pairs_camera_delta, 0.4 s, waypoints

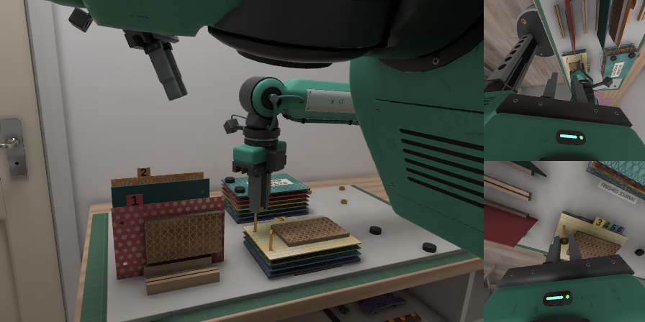R 34 85 678, -2 97 25, 64 -18 75, 16. L -103 -111 541, 35 91 22, 7 -26 96, 28. Base. Camera 1211, 2 -97 -26

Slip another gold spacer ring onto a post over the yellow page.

R: position x=-6 y=+5 z=+6 grip=-5 | L: position x=+0 y=+0 z=+0 rotation rx=+0.1 ry=-0.2 rz=+0.2 | base forward=+0 left=+0 turn_left=+0.0
